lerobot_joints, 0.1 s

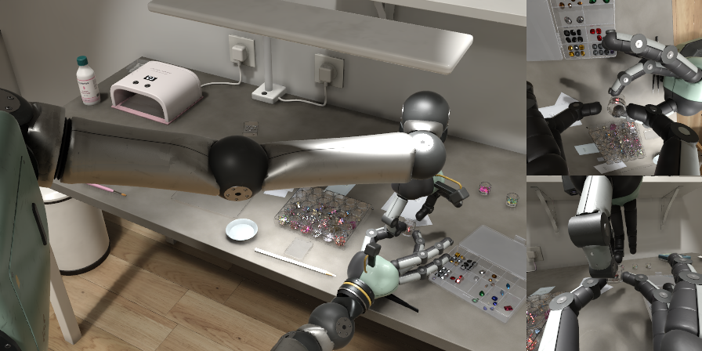R joints 38 -9 -72 45 34 11 130, 707 222 86, 81 57 18, 58 -82 0, 17, tips 0 -18 145, 23 79 145, 0 17 146, -23 79 145. L joints 66 -1 -22 32 73 -111 -38, 717 226 100, 0 0 -100, -92 -40 0, 31, tips 0 25 129, 23 -103 129, 0 -23 130, -23 -102 129. Torso joints 654. Camera 283 -529 860, 17 78 -60, 97 -24 -4
{"right_j1.pos": 38.1, "right_j2.pos": -9.4, "right_j3.pos": -72.0, "right_j4.pos": 45.1, "right_j5.pos": 34.2, "right_j6.pos": 10.6, "right_j7.pos": 130.4, "right_grip.pos": 14, "right_thumb_x.pos": 0.0, "right_thumb_y.pos": -18.1, "right_thumb_z.pos": 144.5, "right_index_x.pos": 23.0, "right_index_y.pos": 78.6, "right_index_z.pos": 144.8, "right_middle_x.pos": 0.0, "right_middle_y.pos": 17.0, "right_middle_z.pos": 146.1, "right_ring_x.pos": -23.0, "right_ring_y.pos": 78.6, "right_ring_z.pos": 144.8, "left_j1.pos": 66.5, "left_j2.pos": -1.5, "left_j3.pos": -22.5, "left_j4.pos": 31.8, "left_j5.pos": 73.3, "left_j6.pos": -111.0, "left_j7.pos": -37.9, "left_grip.pos": 24, "left_thumb_x.pos": 0.0, "left_thumb_y.pos": 25.2, "left_thumb_z.pos": 128.8, "left_index_x.pos": 23.0, "left_index_y.pos": -102.5, "left_index_z.pos": 129.1, "left_middle_x.pos": 0.0, "left_middle_y.pos": -23.4, "left_middle_z.pos": 130.3, "left_ring_x.pos": -23.0, "left_ring_y.pos": -102.4, "left_ring_z.pos": 129.3, "t1.pos": 653.7}

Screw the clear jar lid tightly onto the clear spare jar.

{"right_j1.pos": 38.1, "right_j2.pos": -9.4, "right_j3.pos": -72.0, "right_j4.pos": 45.2, "right_j5.pos": 34.2, "right_j6.pos": 10.6, "right_j7.pos": 130.4, "right_grip.pos": 2, "right_thumb_x.pos": 0.0, "right_thumb_y.pos": -2.3, "right_thumb_z.pos": 137.9, "right_index_x.pos": 23.0, "right_index_y.pos": 78.8, "right_index_z.pos": 144.8, "right_middle_x.pos": 0.0, "right_middle_y.pos": -7.7, "right_middle_z.pos": 135.2, "right_ring_x.pos": -23.0, "right_ring_y.pos": 78.8, "right_ring_z.pos": 144.8, "left_j1.pos": 70.1, "left_j2.pos": -3.9, "left_j3.pos": -17.7, "left_j4.pos": 24.2, "left_j5.pos": 78.7, "left_j6.pos": -105.7, "left_j7.pos": -15.8, "left_grip.pos": 25, "left_thumb_x.pos": 0.0, "left_thumb_y.pos": 24.9, "left_thumb_z.pos": 129.3, "left_index_x.pos": 23.0, "left_index_y.pos": -102.8, "left_index_z.pos": 128.8, "left_middle_x.pos": 0.0, "left_middle_y.pos": -24.0, "left_middle_z.pos": 130.6, "left_ring_x.pos": -23.0, "left_ring_y.pos": -102.2, "left_ring_z.pos": 129.9, "t1.pos": 653.7}
